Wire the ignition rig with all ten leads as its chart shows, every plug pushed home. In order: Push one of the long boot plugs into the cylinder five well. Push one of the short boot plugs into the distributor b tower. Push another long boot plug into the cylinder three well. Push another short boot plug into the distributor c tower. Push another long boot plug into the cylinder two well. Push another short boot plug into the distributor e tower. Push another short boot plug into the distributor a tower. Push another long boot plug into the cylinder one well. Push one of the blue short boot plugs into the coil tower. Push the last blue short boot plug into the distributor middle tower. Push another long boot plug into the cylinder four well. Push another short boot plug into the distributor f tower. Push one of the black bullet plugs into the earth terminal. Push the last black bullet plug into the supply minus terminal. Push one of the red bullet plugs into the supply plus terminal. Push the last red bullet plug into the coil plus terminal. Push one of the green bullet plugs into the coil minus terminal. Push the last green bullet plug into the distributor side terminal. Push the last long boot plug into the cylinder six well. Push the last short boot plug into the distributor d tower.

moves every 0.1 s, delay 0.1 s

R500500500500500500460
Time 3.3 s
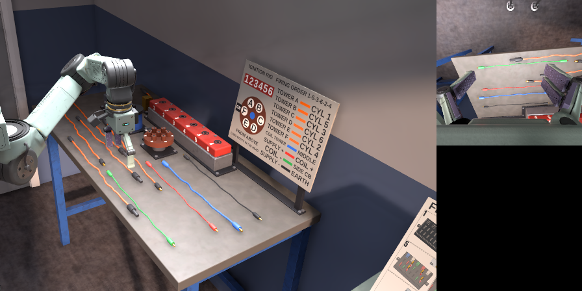C530 R442670524500600500448500586120e397639597

R500500502500500500460
R501501505500499500460
R503504514499496500460
R504508525499492499460
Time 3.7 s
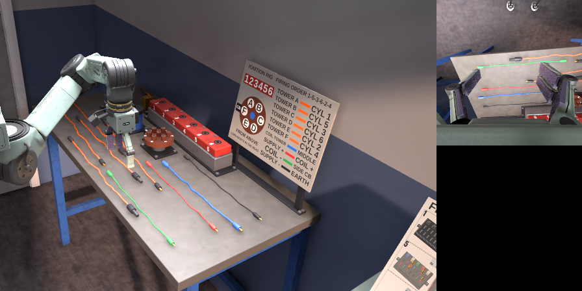C530 R443671527500600499447500585097e396640598

R504513539498487500460
R503518551497482501460
R500521559497479501460e452519522
R496521564497478501460e441508516
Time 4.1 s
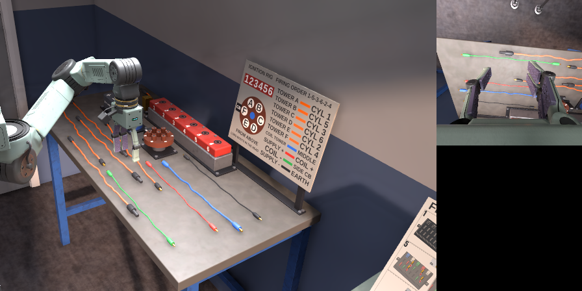C530 R444678547500600495428503569061e381649607

R491518564498479501468e443507511
R488516565500479500500e443504506
R485515564501480500500e445499500
R481513564502481501500e451500497
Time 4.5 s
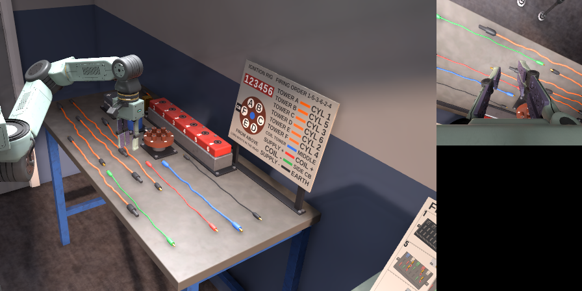C530 R438685574501600493411504545029e357650609

R479512563503482502500
R477512564503482502500
R476511564503482502500e465497492
R475511565503483502500e467488488
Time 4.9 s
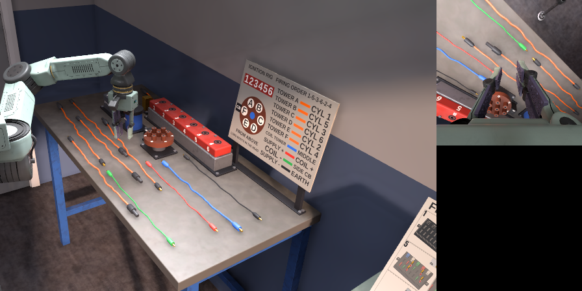C530 R428690600500600496402501520029e341652607

R475510564504484502500
R474510565504484501500
R475510564503485501500
R474509564503486501500
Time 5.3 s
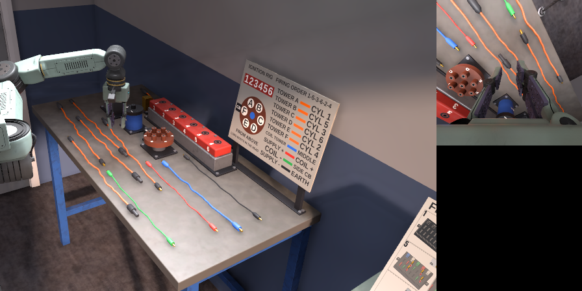C530 R417694627498600499400498497029e333653604

R476509563502486501500
R476510563502486500500
R477512563502486500500
R478513562502486500500
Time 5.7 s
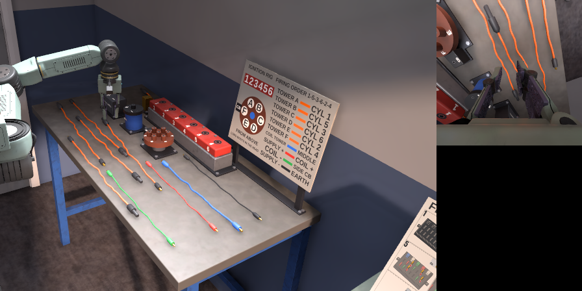C530 R406699653498600500403498477029e332656605

R479514562502485499500
R480516560502485499500
R482520555501485499500
R485523546500487499500
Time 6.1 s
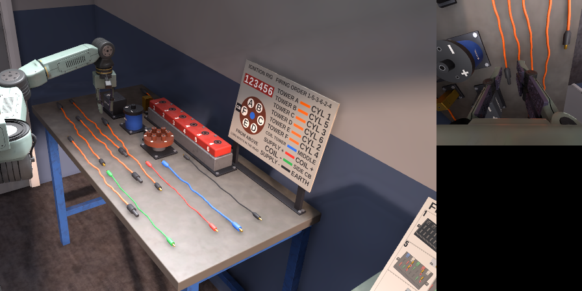C530 R396706677499600500410499456029e340660609

R489524535500491499500
R495521521501496499500
R500516510
R502510504
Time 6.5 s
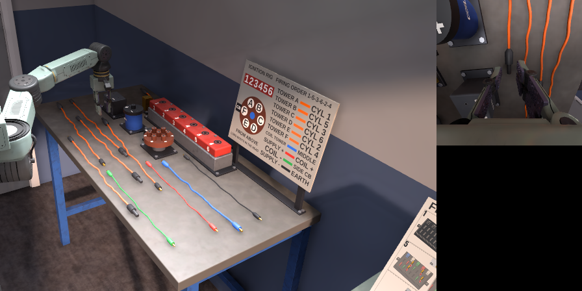C530 R392714687500600499414500449029e345666611

R502505501
hold
R501500500
hold
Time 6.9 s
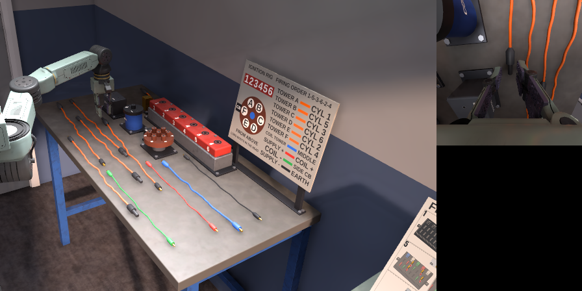C530 R392716688500600500414500449029e345666612

hold
hold
R503506493
R506512487501499500500
R507518485
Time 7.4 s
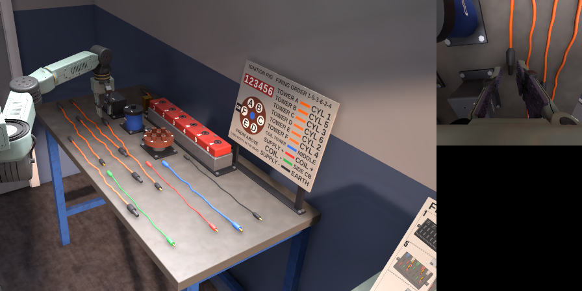C530 R393717686500600500414500449029e342667611

R506518488
R504516492
R502511496
R501506498
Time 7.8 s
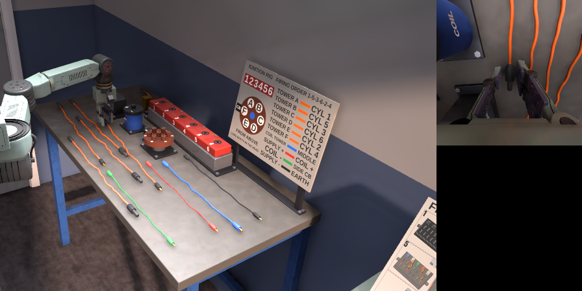C530 R396724682500600501415501448029e339670611

hold
hold
hold
R500499500500500500471
hold
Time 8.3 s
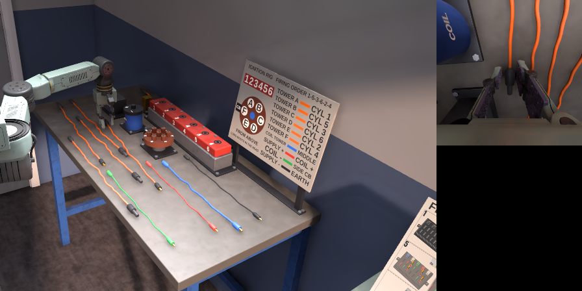C530 R396725681500600501415501448029e339670611

R500500500
hold
hold
hold
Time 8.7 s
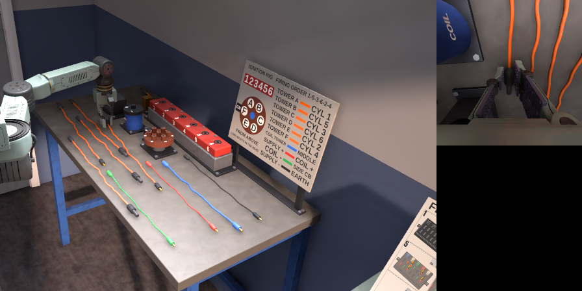C530 R396725681500600501415501448019e339670611

hold
hold
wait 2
R500497500
R500492500
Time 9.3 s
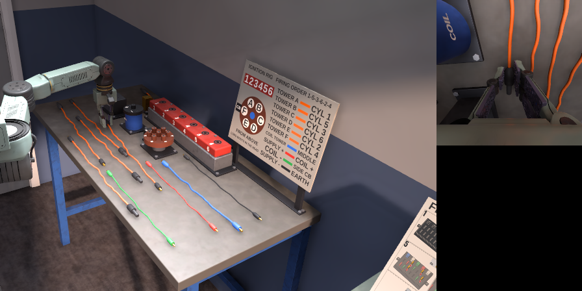C530 R396725681500600501415500448018e339670611

R501480498
R504468495499500500500
R510455488497500498500
R516446481494500496500
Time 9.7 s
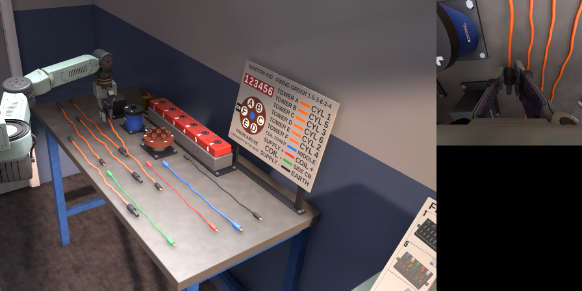C530 R398712679501600499415501448018e340664610

R520442475491500494500
R523440472490501493500
R525443470489502491500
R527444469488503490500
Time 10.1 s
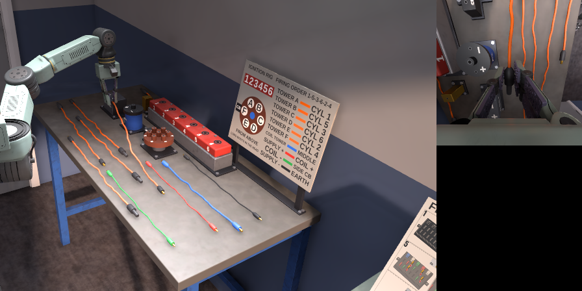C530 R407688668511598487414503449018e346655609

R529447468487504489500
R530451468486505488500
R532455469485505486500e522485497
R534459469485506486500e521481493
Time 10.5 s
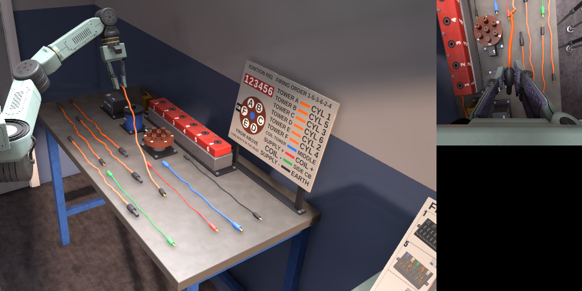C530 R420667655527591468412509453018e355649608

R537463468485507485500e522483494
R540468468484507485500e523492496
R544476468483506484500e521503502
R549483467484505484500
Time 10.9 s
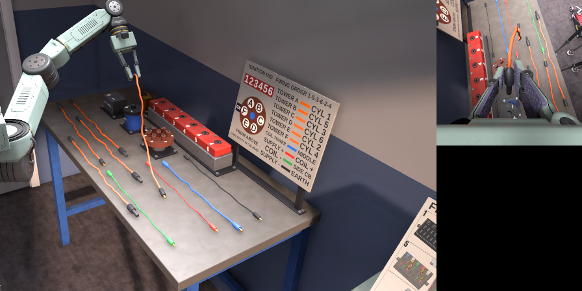C530 R437653642541574446411519459018e364644607

R553492467485501485500
R554500468486496487500
R549509473488490488500
R542515479489485489500
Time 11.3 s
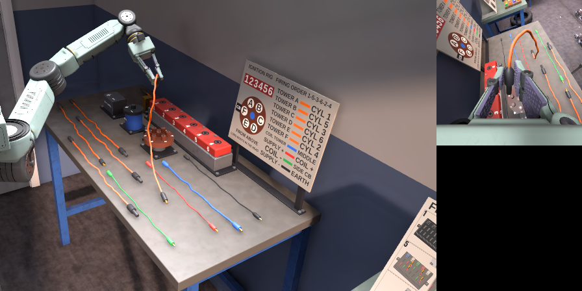C530 R459652629555554436417527452018e364653610

R535518483490481490500e461527506
R528519487491479491500e459523503
R522520490491478491500
R518521492491477491500
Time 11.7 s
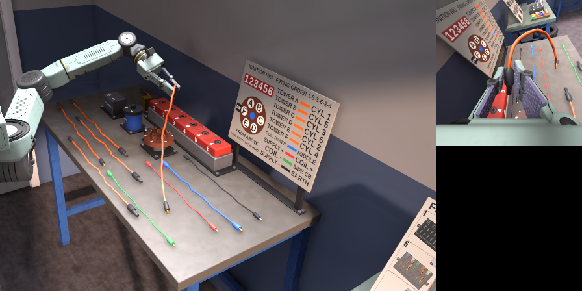C530 R471660623577538448437529428018e349663612

R515521494490477491500
R512519495491478491500
R511519496491477492500
R510518496492477493500
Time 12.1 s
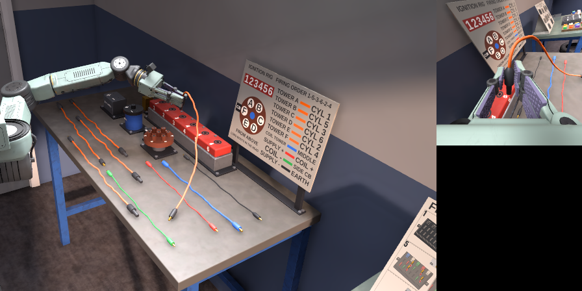C530 R478668621593522472467524409018e336671610

R508517497493478494500
R507515498495479495500
R506515499495480495500
R506514499495480495500
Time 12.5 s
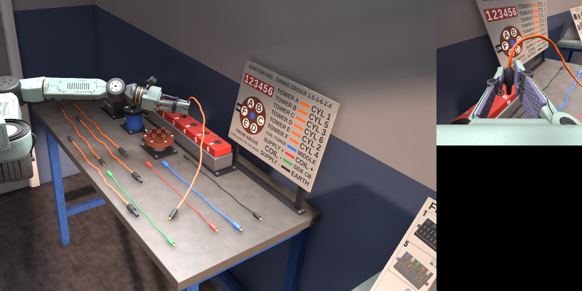C530 R481674620599513500497517401018e331662607

R506514500495480495500e515456492
R507514500495479495500e524460494
R508514501495479495500e529476500
R508514502496478495500e532495507
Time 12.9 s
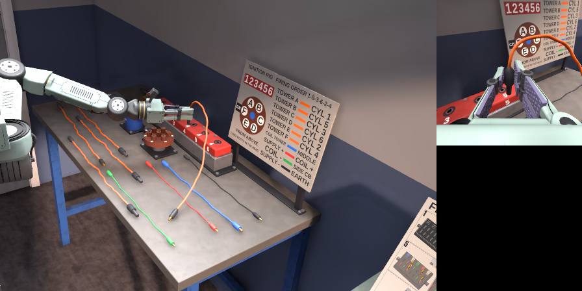C530 R484680620596506527527509404018e339647605

R509514503496476495500e537514513
R510515504497476495500e539531517
R513516507497478496500e544533515
R517517510498481497500e548526510
